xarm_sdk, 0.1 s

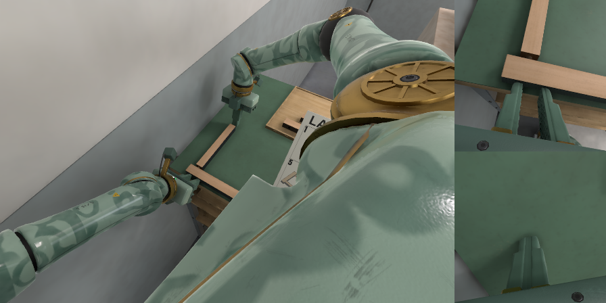R 399 -504 18, -3 21 -98, -99 -12 0, 0. L 362 -238 17, 7 -66 -75, -99 -11 1, 20. Base. Head -52 54. Camera 84 -57 604, 36 -45 -81, -78 -62 0
right.set_servo_cartesian([399.5, -503.8, 17.6, 179.9, 12.1, -83.4])
right.set_gripper_position(0)
left.set_servo_cartesian([361.5, -238.1, 17.1, 179.5, -41.2, -83.6])
left.set_gripper_position(155)
base.move(0.0, 0.0, 0.0)
head.move(-51.5, 54.4)

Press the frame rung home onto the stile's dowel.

right.set_servo_cartesian([398.8, -497.5, 17.0, 179.9, 12.1, -83.4])
right.set_gripper_position(3)
left.set_servo_cartesian([361.6, -238.1, 17.2, 179.5, -41.2, -83.6])
base.move(0.1, 0.0, 0.0)
